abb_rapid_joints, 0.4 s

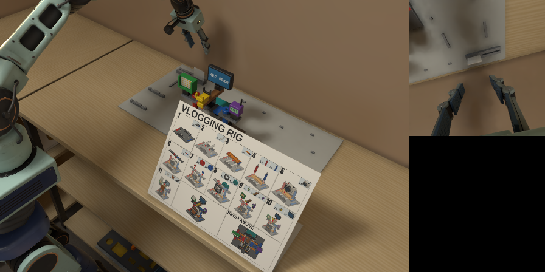R joints -19 65 -41 52 47 48 -19, 821 25 179, 45 0 -89, -1 100 -1, 66. Torso joints 420. Base. Camera -194 -740 912, 60 42 -69, 61 -79 5
MoveAbsJ [-19.0,65.1,-41.2,52.5,46.6,47.7,-18.8], vmax, fine, tool0;
g_MoveTo 65.7;
Set_torso [419.9];
Set_base [0.0,0.0,0.0];

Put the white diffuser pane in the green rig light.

MoveAbsJ [-18.5,71.7,-39.8,51.9,50.8,41.7,-21.1], vmax, fine, tool0;
Set_torso [420.8];
Set_base [0.0,-0.1,0.0];
